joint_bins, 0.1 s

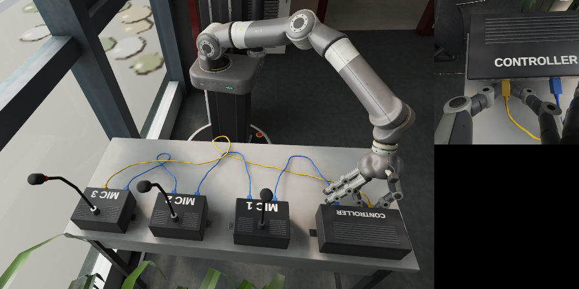R joints -81 68 -50 55 13 59 118, 549 655 50, 47 8 -88, 11 -99 -3, 17, tips 0 -23 174, 30 126 156, 0 18 176, -30 125 157. Torso joints 655. Base. Camera 1075 401 831, -61 -27 -74, -32 95 -8

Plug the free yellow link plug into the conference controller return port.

127 127 128 129 128 128 128 30 128 128 128 128 128 128 128 128 128 128 128 128 128 128 128 128
